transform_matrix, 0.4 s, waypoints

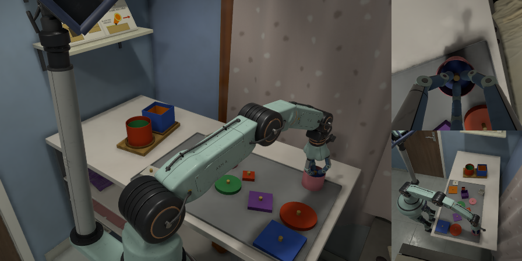R 716 -173 80, 19 -6 -98, -75 -65 -10, 17, tips 0 -16 147, 15 9 147, -14 8 145. Base. Camera -366 -411 862, 68 53 -51, 61 -79 -2
matrix: 0.630 -0.754 0.185 0.716 -0.758 -0.649 -0.064 -0.173 0.169 -0.100 -0.981 0.080; gripper: 0.017; thumb: 0.000 -0.016 0.147; index: 0.015 0.009 0.147; middle: -0.014 0.008 0.145
base: 0.000 0.000 0.000

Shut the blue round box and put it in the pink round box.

matrix: 0.629 -0.753 0.192 0.716 -0.755 -0.651 -0.077 -0.173 0.183 -0.097 -0.978 0.082; gripper: 0.018; thumb: 0.000 -0.018 0.147; middle: -0.014 0.008 0.146
